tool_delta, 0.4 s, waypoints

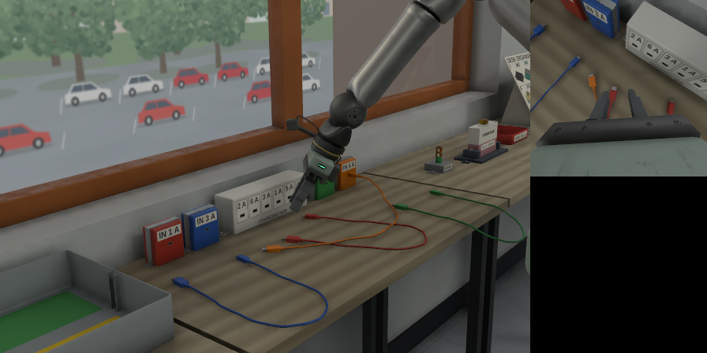R 50 422 1293, -50 87 2, 4 0 100, 35. Base. Camera 1255, -1 27 96, 100 4 0

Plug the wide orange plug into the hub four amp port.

R518433532508500487500 B500500500
